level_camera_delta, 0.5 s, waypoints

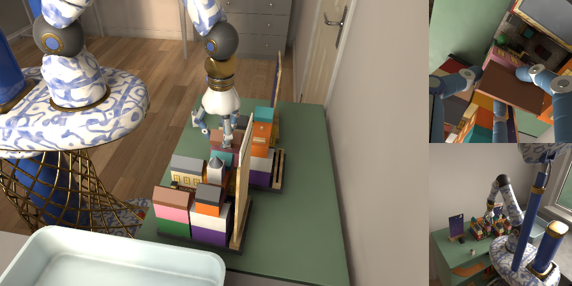R 10 490 606, 0 100 1, 97 0 -23, 46, tips 0 -32 147, 27 14 147, -27 15 147. Base. Camera 649, -1 65 76, 100 1 0

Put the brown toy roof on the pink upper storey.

R500520499503501499485t500504499i491496497m508497497
